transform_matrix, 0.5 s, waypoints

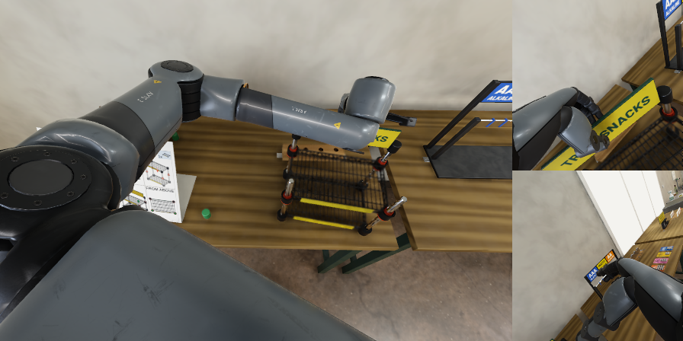R 471 -436 522, 53 76 -37, 82 -57 1, 96, tips 17 -13 122, 29 106 123, 6 107 125, -18 107 121. L 620 13 302, 6 -1 -100, -97 -23 -5, 31, tips 17 -23 123, 26 -70 125, 6 -70 124, -13 -41 65. Base. Camera 111 32 779, 47 25 -85, 47 -88 0
right matrix: 0.207 0.824 0.527 0.471 0.311 -0.566 0.763 -0.436 0.928 0.006 -0.374 0.522; gripper: 0.096; thumb: 0.017 -0.013 0.122; index: 0.029 0.106 0.123; middle: 0.006 0.107 0.125; ring: -0.018 0.107 0.121
left matrix: 0.233 -0.971 0.058 0.620 -0.972 -0.234 -0.010 0.013 0.023 -0.054 -0.998 0.302; gripper: 0.031; thumb: 0.017 -0.023 0.123; index: 0.026 -0.070 0.125; middle: 0.006 -0.070 0.124; ring: -0.013 -0.041 0.065
base: 0.000 0.000 0.000

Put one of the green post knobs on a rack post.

right matrix: 0.207 0.824 0.527 0.471 0.311 -0.566 0.763 -0.436 0.928 0.006 -0.373 0.521; index: 0.029 0.106 0.124; middle: 0.006 0.106 0.125; ring: -0.018 0.106 0.122
left matrix: 0.235 -0.972 0.024 0.619 -0.972 -0.234 0.005 0.012 0.001 -0.024 -1.000 0.357; index: 0.025 -0.070 0.125; ring: -0.013 -0.040 0.066
